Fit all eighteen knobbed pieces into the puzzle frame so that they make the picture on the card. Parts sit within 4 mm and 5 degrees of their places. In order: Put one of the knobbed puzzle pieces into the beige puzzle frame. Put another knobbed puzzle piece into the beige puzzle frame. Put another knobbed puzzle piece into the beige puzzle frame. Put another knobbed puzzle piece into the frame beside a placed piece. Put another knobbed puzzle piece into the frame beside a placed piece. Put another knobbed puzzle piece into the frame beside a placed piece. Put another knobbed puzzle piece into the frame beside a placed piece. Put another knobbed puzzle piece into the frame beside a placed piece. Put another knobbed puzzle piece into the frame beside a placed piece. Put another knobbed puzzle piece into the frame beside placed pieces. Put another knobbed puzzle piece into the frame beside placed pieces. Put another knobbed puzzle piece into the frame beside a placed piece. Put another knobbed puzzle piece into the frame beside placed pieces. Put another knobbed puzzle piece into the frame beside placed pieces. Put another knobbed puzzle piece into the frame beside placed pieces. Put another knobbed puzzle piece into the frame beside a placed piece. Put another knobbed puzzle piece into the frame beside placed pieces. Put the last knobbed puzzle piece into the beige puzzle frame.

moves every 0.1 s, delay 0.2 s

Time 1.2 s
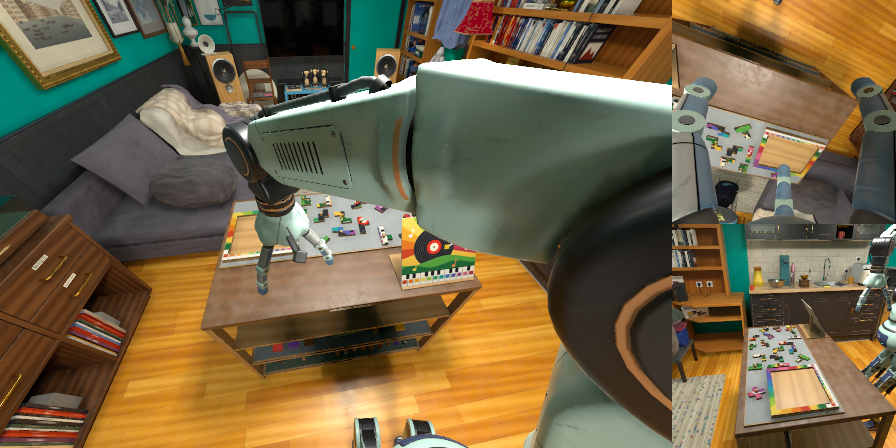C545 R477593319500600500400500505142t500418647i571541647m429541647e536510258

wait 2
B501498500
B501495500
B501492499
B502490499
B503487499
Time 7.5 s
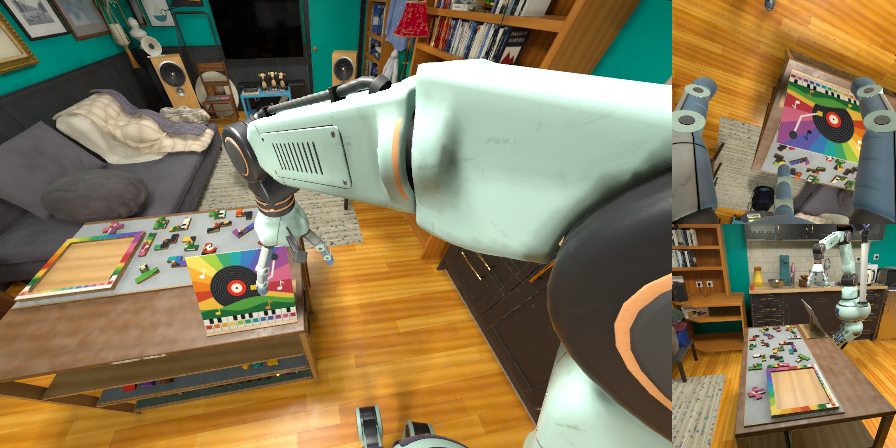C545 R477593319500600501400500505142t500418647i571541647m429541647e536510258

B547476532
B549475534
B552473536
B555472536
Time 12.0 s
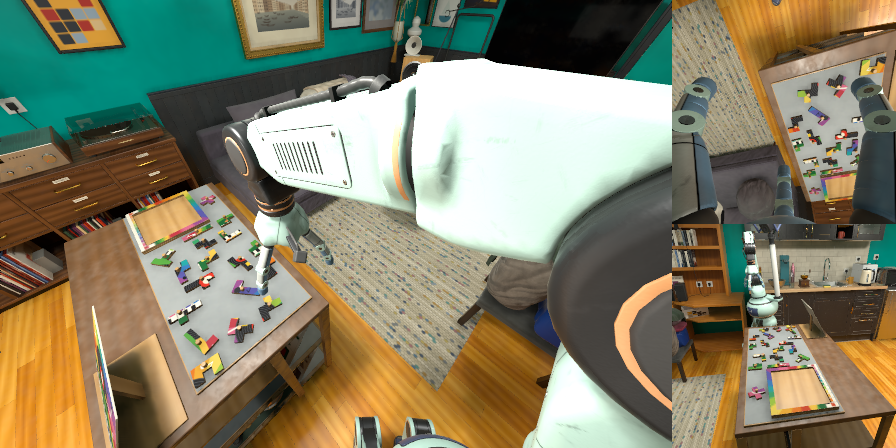C545 R477593319500600500400500505142t500418647i571541647m429541647e536510258

B518487500
B527481500
B535475500
B541471500
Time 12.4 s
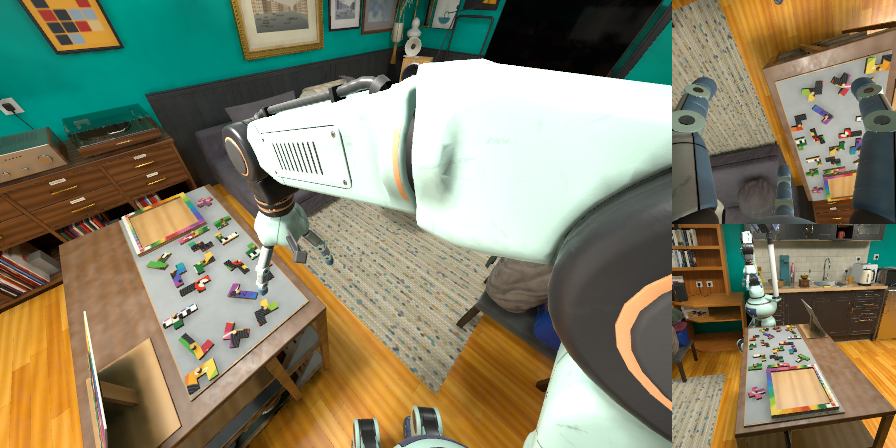C545 R477593319500600501400500505142t500418647i571541647m429541647e536510258

B545468500
B548466500
B549465500
B548466500
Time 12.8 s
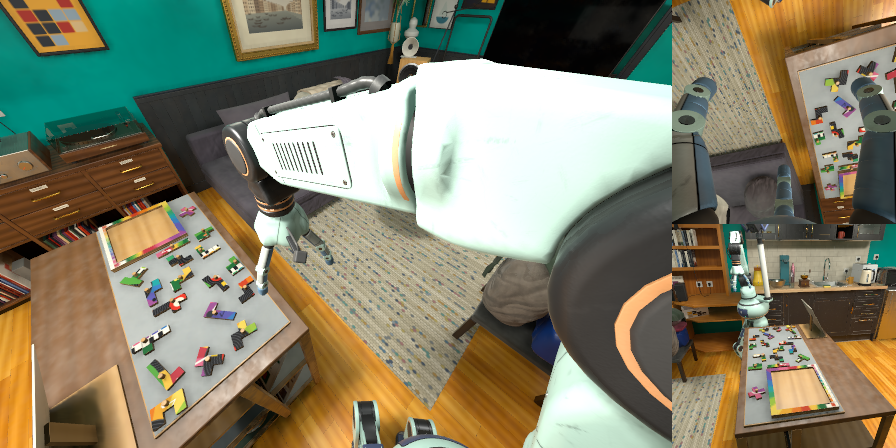C545 R477593319500600501400500505142t500418647i571541647m429541647e536510258

B546468500
B541471500
B536474500
B529480500
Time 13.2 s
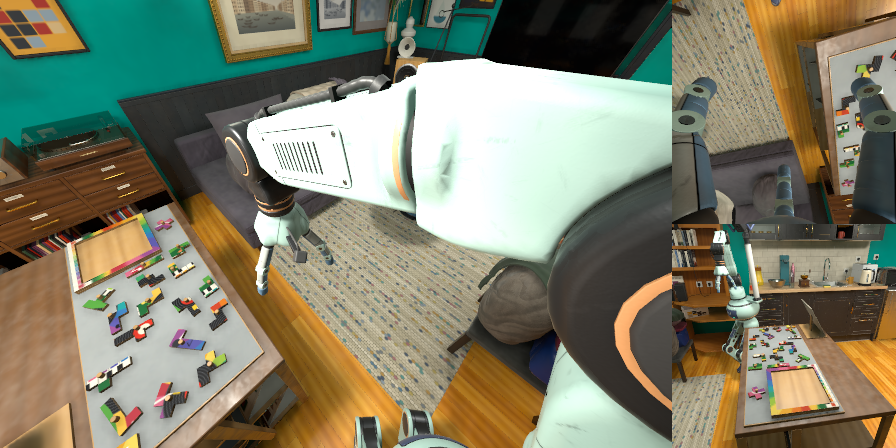C545 R477593319500600500400500505142t500418647i571541647m429541647e536510257

B521485500
B511492500
B504497501
B503499503
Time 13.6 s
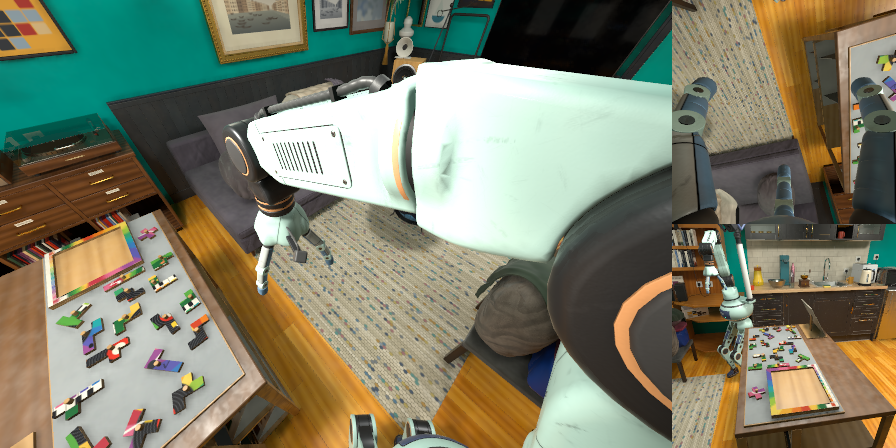C545 R477594319500600500400500505142t500418647i571541647m429541647e535510257

B506498506
B511496510
B516494514
B520493517
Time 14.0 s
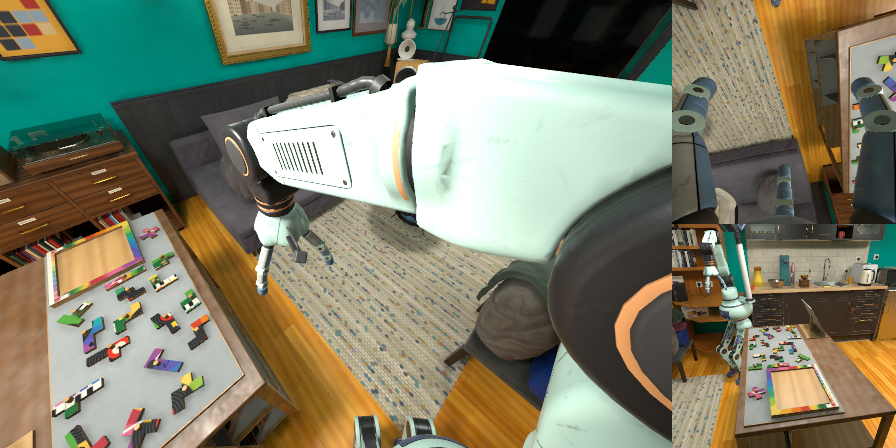C545 R477593319500600501400500505142t500418647i571541647m429541647e536510258

B523492521
B527491525
B531489529
B535488532
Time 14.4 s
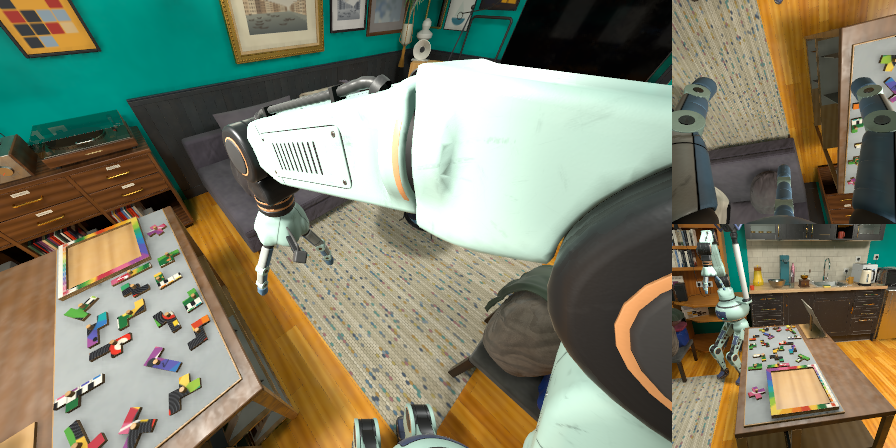C545 R477593319500600501400500505142t500418647i571541647m429541647e536510258

B538487535
B541486538
B544485540
B548484544
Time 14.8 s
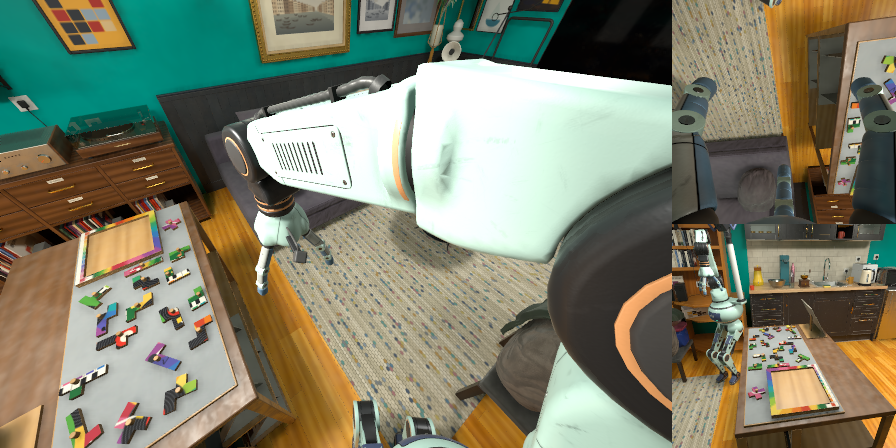C545 R477593319500600500400500505142t500418647i571541647m429541647e536510258

B551484547
B555483550
B557482551
B558482553
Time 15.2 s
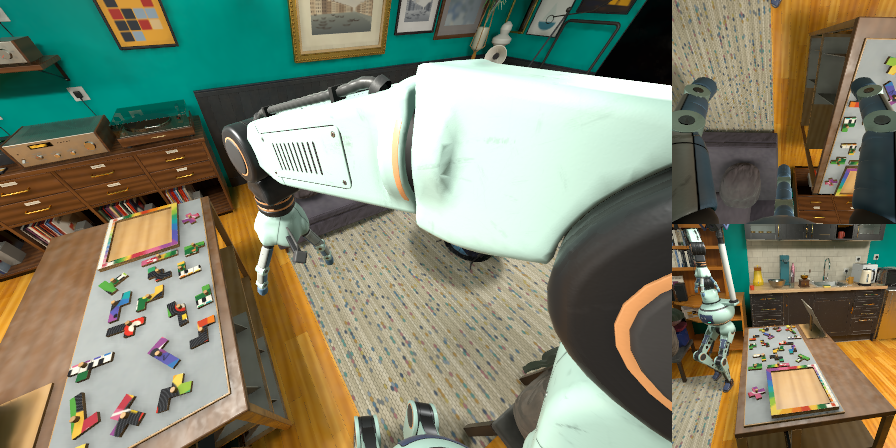C545 R477593319500600501400500505142t500418647i571541647m429541647e536510258

B561481556
B564480559
B565479560
B566479560
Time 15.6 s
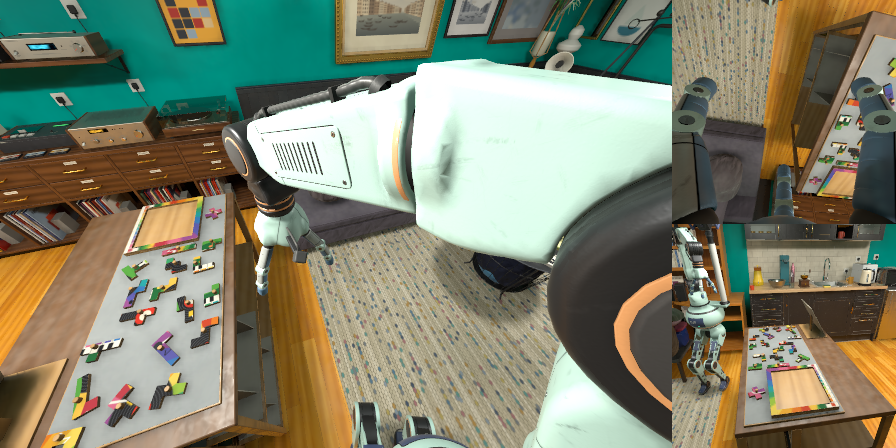C545 R477593319500600501400500505142t500418647i571541647m429541647e536510258

B569479562
B570479564
B572479566
B571479564
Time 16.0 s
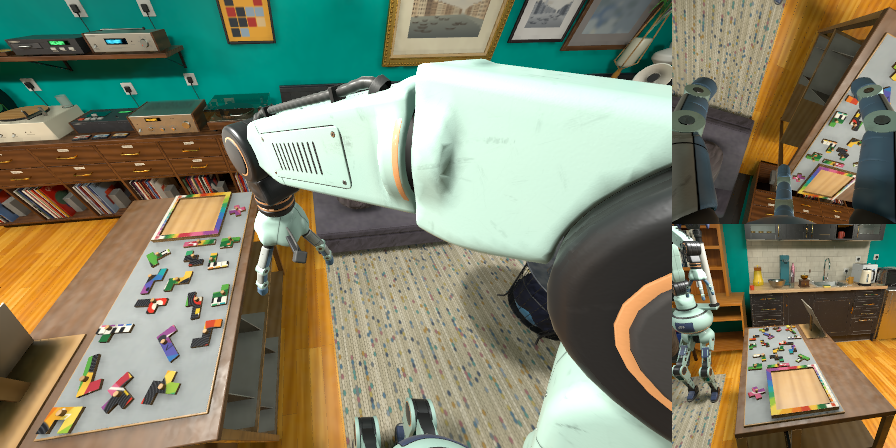C545 R477593319500600501400500505142t500418647i571541647m429541647e536510258

B572478565
B573477567
B573478567
B572478566
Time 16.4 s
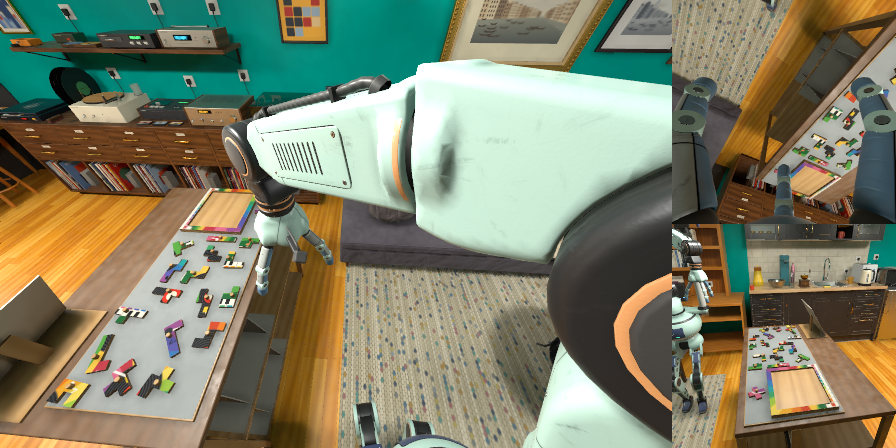C545 R477593319500600501400500505142t500418647i571541647m429541647e536510258

B572478565
B570479564
B570479564
B569479563
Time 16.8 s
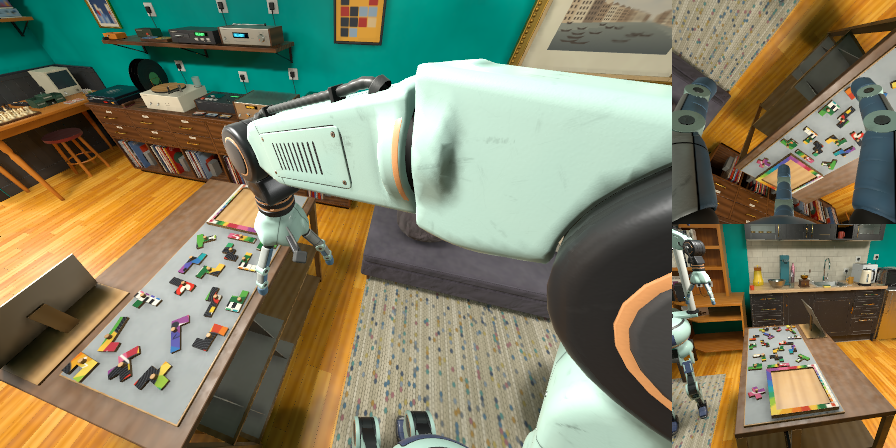C545 R477593319500600500400500505142t500418647i571541647m429541647e535510258

B567479561
B565479559
B564480558
B563481558
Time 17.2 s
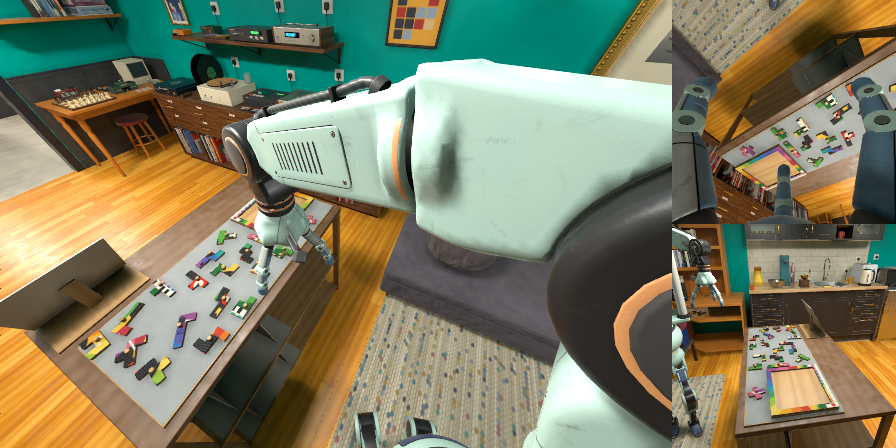C545 R477593319500600500400500505142t500418647i571541647m429541647e535510258

B559481555
B557482552
B554483549
B552483548
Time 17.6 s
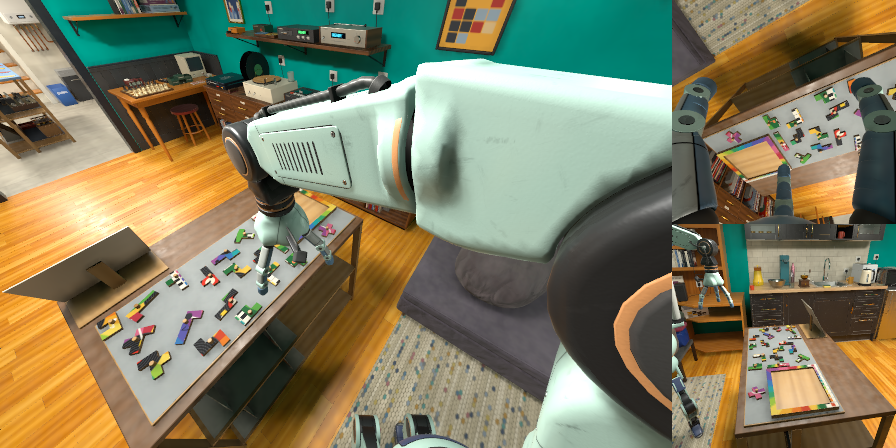C545 R477593319500600500400500505142t500418647i571541647m429541647e535510257

B549484545
B546485542
B543486539
B539487536
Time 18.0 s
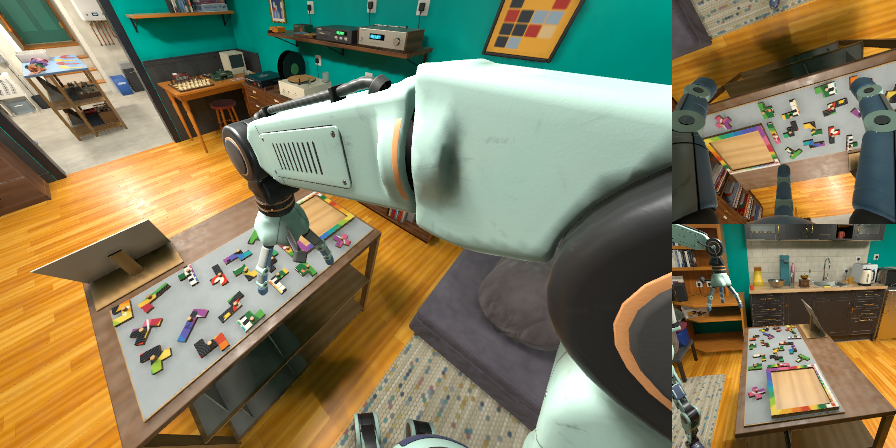C545 R477593319500600500400500505142t500418647i571541647m429541647e536510258

B535488532
B532489530
B528490526
B524491522
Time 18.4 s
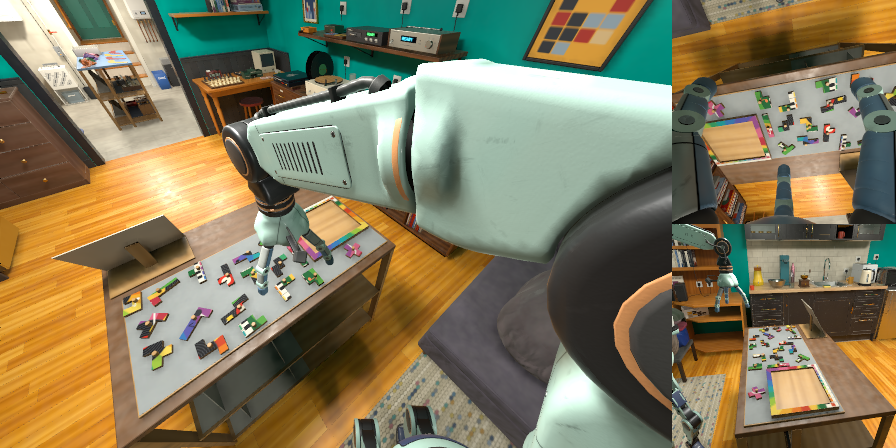C545 R477593319500600500400500505142t500418647i571541647m429541647e536510258

B520493519
B516495515
B512496511
B508497507
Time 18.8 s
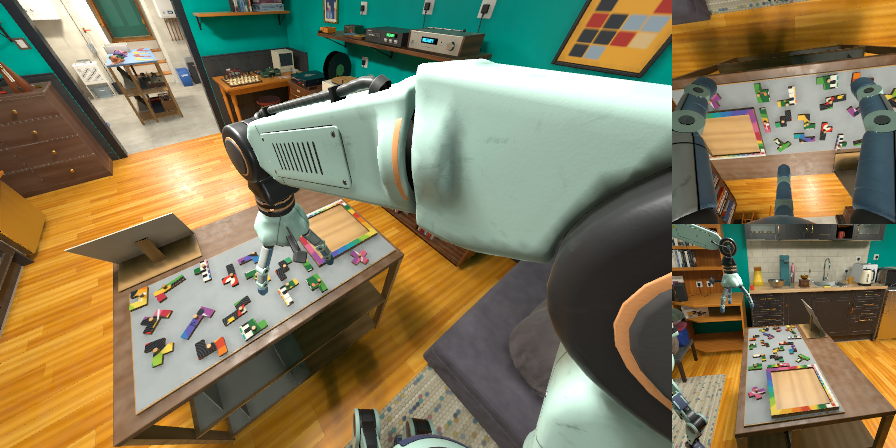C545 R477593319500600500400500505142t500418647i571541647m429541647e535510257

B504498504
hold
hold
hold
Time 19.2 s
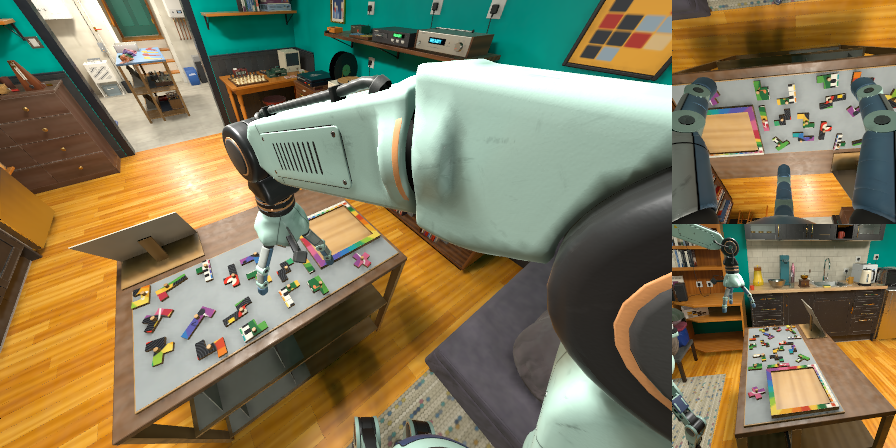C545 R477593319500600500400500505142t500418647i571541647m429541647e536510258

hold
hold
hold
hold
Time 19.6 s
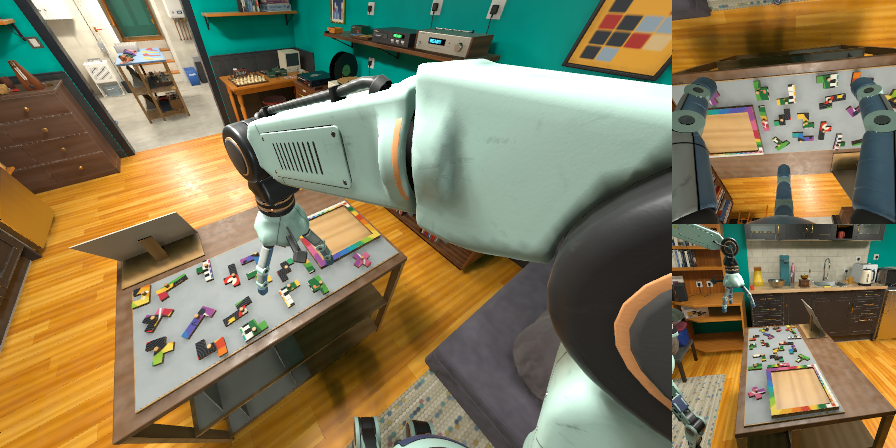C545 R477593319500600500400500505142t500418647i571541647m429541647e536510258

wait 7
R500501500
Re499494501
R500501500e497488502
Re496483503
Re496482504
Re496481504
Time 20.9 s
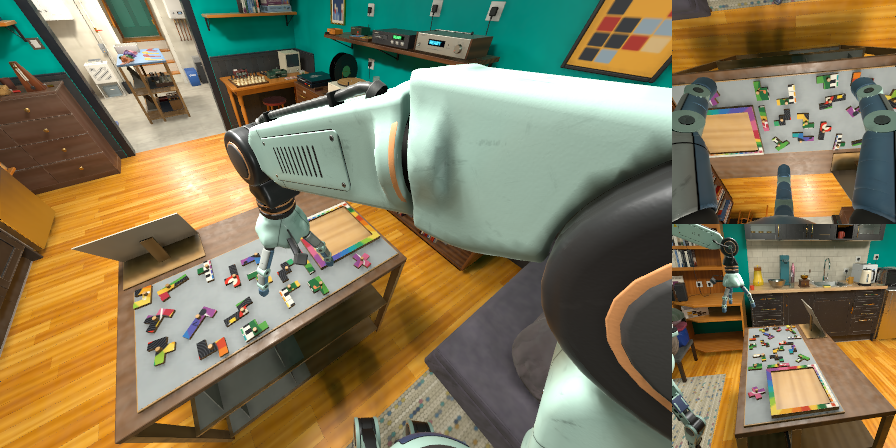C545 R477597320500600501400500505142t500418647i571541647m429541647e535509259

R500500499e496483503
Re497488502
R500500500
hold
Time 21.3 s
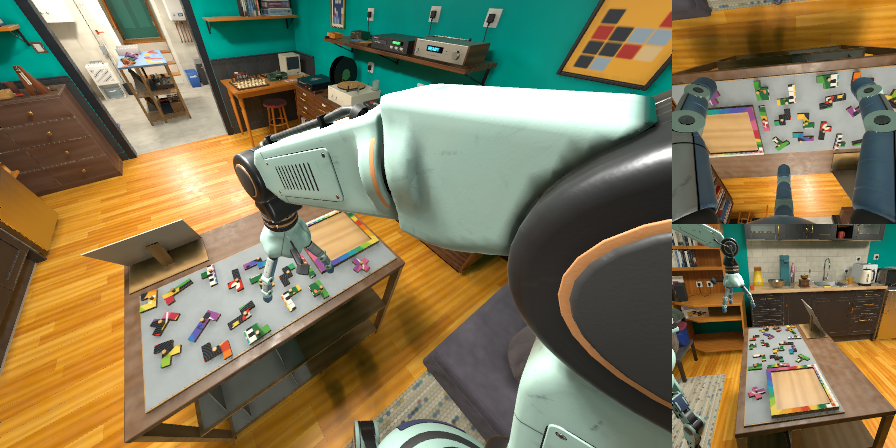C545 R477604320500600501400500505142t500418647i571541647m429541647e533510261

hold
hold
hold
hold
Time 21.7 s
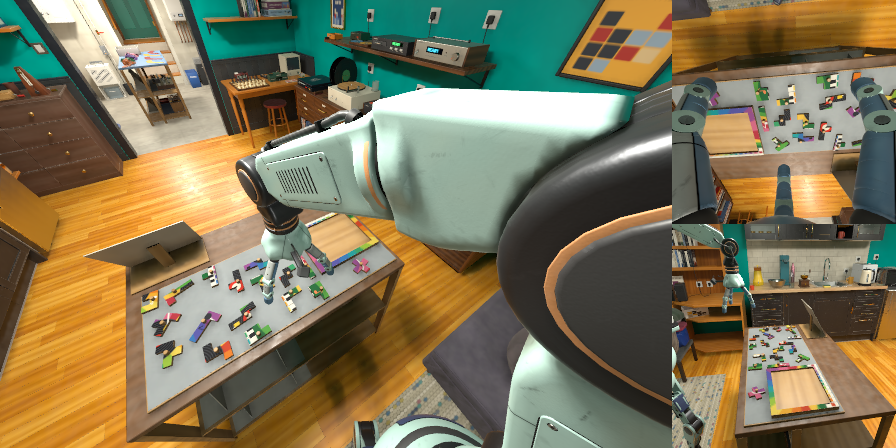C545 R477605320500600500400500505142t500418647i571541647m429541647e533510261

R500491501500502500500t500512500i490494500m510494500
R499484503500507500500
R497487510500518500500t500511500i491495500m509495500
R494495517500528500500t500507499i491495499m509495499
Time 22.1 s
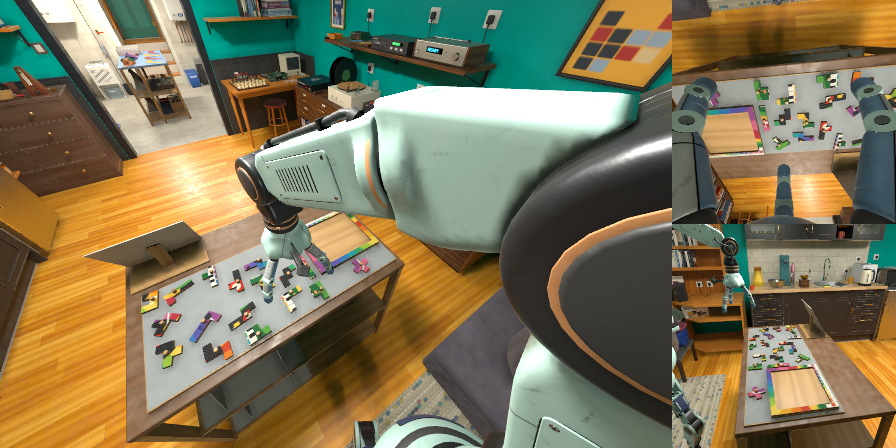C545 R477602320500600500400500507136t500424647i566538647m434538647e534510260

R492501520500534500500t500506500i491495500m509495500
R492504521500536500500t500505500i491495500m509495500
R493505521500537500500t500506500i490494500m510494500
R493506521500537500500t500507500i490494500m510494500
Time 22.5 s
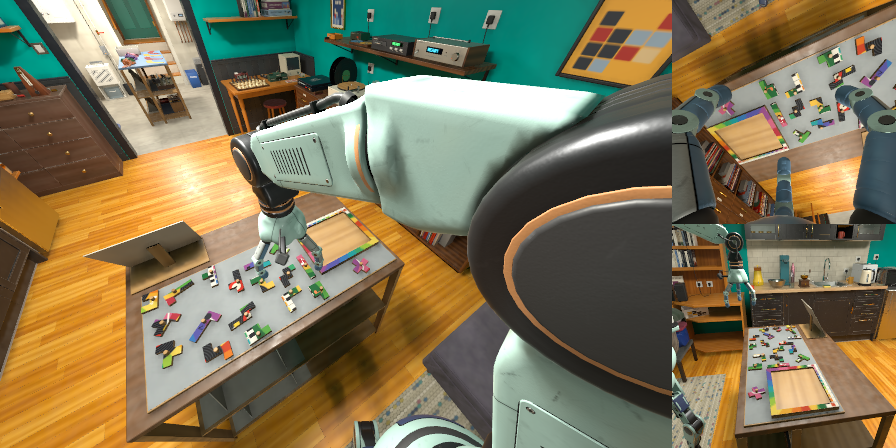C545 R474600327500600500412500548111t500435647i554531647m446531647e530513266

R492508521501536500500t500508500i490494500m510494500
R492511521501537500500t500508500i490494499m510494499
R493513521500537500500t500508500i490494495m510494495
R493515521500537500500t500508500i490494491m510494491
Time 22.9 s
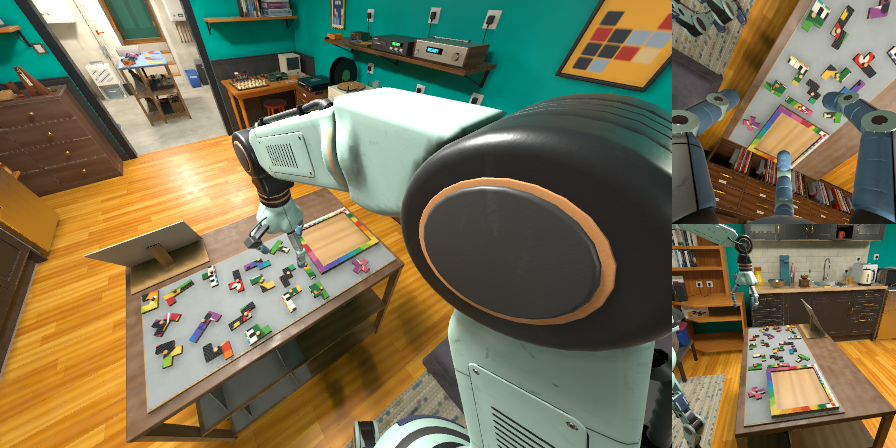C545 R471604337500600500451500587089t500443647i543525647m457525647e525518273

R492518521501536500500t500508500i488494487m512494487
R492522521501536500500t500511495i490494490m510494490
R493527521501536500500t500512492i490495494m510495494
R493534521501537500500t500512489i491495498m509495498
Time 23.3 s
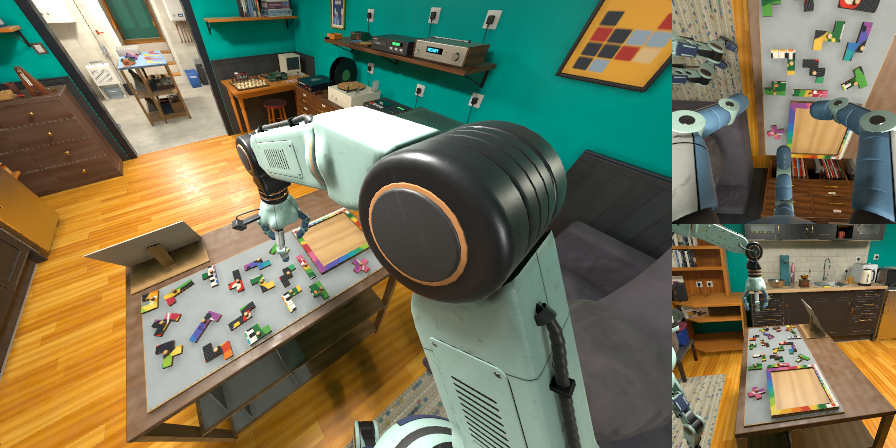C545 R468611346501600500504500600061t500453647i529517636m471517636e519525281

R493543519501533501500t500513490i495497500m505497500
R494550516500529501500t500510493i496497500m504497500
R496548511500520500500t500508497i497498500m503498500
R498543506501512500500t500505499
